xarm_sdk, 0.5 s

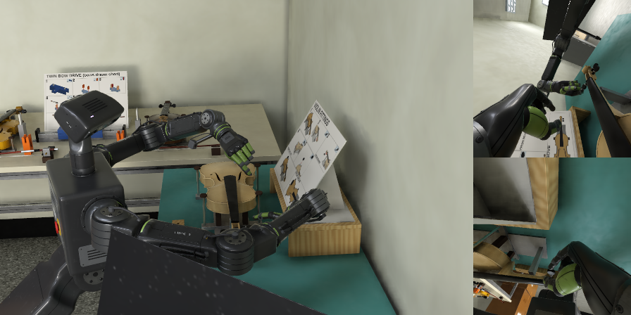R 478 -164 125, -54 84 -8, -1 -10 -99, 7, tips 15 31 124, 16 61 125, 6 44 74, -10 40 66, -22 39 60. L 514 -24 230, 42 -45 -78, 29 89 -36, 10, tips 15 -29 124, 15 -65 125, 6 -44 74, -10 -40 66, -21 -39 60. Base. Camera -164 -1473 931, 37 85 -38, 91 -41 -2
right.set_servo_cartesian([477.9, -163.9, 124.8, -94.5, 3.7, 32.3])
right.set_gripper_position(64)
right.move_thumb(15.4, 30.5, 124.2)
right.move_index(16.4, 61.4, 124.8)
right.move_middle(5.8, 44.1, 73.8)
right.move_ring(-10.1, 40.5, 65.7)
right.move_little(-21.5, 38.7, 59.8)
left.set_servo_cartesian([513.6, -23.8, 230.3, -155.3, 30.4, 175.2])
left.set_gripper_position(93)
left.move_thumb(15.3, -28.8, 124.1)
left.move_index(15.0, -64.8, 125.3)
left.move_middle(6.4, -43.7, 73.8)
left.move_ring(-9.7, -40.4, 65.9)
left.move_little(-21.5, -38.6, 59.9)
base.move(0.0, 0.0, 0.0)

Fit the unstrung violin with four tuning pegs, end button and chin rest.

right.set_servo_cartesian([464.2, -155.5, 126.0, -93.8, 3.4, 32.8])
right.set_gripper_position(79)
right.move_thumb(15.3, 30.7, 124.2)
right.move_index(13.4, 64.8, 125.7)
right.move_middle(5.7, 44.1, 74.0)
right.move_ring(-10.1, 40.5, 65.3)
right.move_little(-21.3, 38.6, 59.8)
left.set_servo_cartesian([512.5, -23.4, 231.0, -155.3, 30.5, 175.3])
left.set_gripper_position(94)
left.move_thumb(15.5, -28.7, 124.1)
left.move_index(15.1, -65.1, 125.4)
left.move_middle(6.4, -43.8, 74.0)
left.move_ring(-9.7, -40.2, 65.1)
left.move_little(-21.3, -38.6, 59.9)
